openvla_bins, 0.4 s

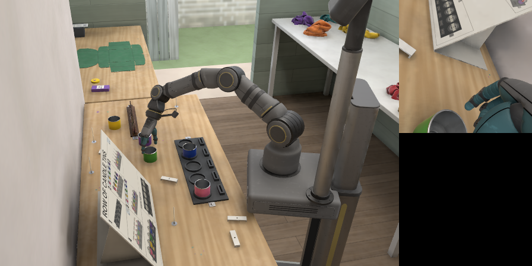R -203 55 1622, -1 85 53, -54 44 -72, 47, tips 12 -1 105, 13 80 105, 5 37 62. Base. Camera 971, 1 -85 -53

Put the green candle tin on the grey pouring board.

128 140 135 128 128 128 149 128 128 128 128 128 128 128 128 128 128 128 128
